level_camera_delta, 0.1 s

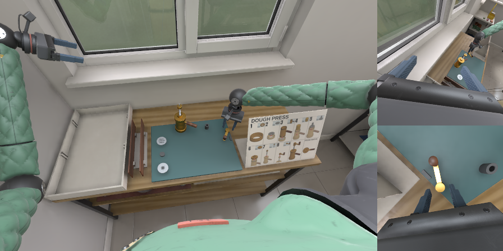R 234 792 580, -6 99 -14, -93 0 38, 45. L -449 366 637, 72 51 47, 54 2 -84, 110. Camera 850, 0 80 60, 100 0 0

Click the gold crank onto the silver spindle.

R500503499 L500500500500500500500
